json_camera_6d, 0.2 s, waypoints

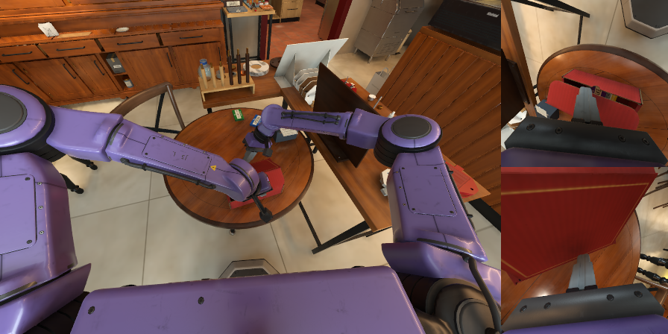R -16 -29 684, -44 63 64, -83 -3 -55, 0. L 38 82 555, 32 26 91, -89 41 20, 0. Base. Head -4 55. Camera 659, 0 -57 -82
{"right": {"position": [-0.016, -0.029, 0.684], "rotation": [0.333, 0.772, -0.541, -0.834, -0.027, -0.551], "gripper": 0.000}, "left": {"position": [0.038, 0.082, 0.555], "rotation": [0.320, 0.877, -0.358, -0.893, 0.406, 0.196], "gripper": 0.000}, "base": [0.000, 0.000, 0.000], "head": [-0.069, 0.959]}

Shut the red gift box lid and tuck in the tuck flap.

{"right": {"position": [-0.016, -0.019, 0.697], "rotation": [0.333, 0.772, -0.542, -0.834, -0.027, -0.551], "gripper": 0.000}, "left": {"position": [0.036, 0.085, 0.569], "rotation": [0.321, 0.876, -0.359, -0.892, 0.407, 0.196], "gripper": 0.000}, "base": [0.000, 0.000, 0.000], "head": [-0.071, 0.958]}
